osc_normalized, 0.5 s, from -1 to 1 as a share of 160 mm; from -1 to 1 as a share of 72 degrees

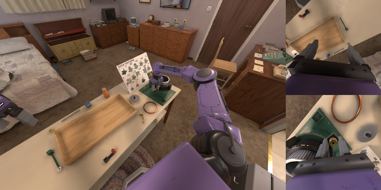R 585 -464 906, 0 0 -100, 22 97 0, 34. L 509 268 1150, 0 0 -100, 45 89 0, 94. Base. Head -32 47. Camera 118 -42 1484, 58 -36 -73, -53 -85 0

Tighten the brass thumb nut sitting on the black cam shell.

[-0.001, 0.001, 0.000, 0.002, 0.000, 0.779, 0.28, 0.000, 0.000, 0.000, 0.000, 0.000, 0.000, -1.00, 0.000, 0.000, 0.000, 0.000, 0.000]
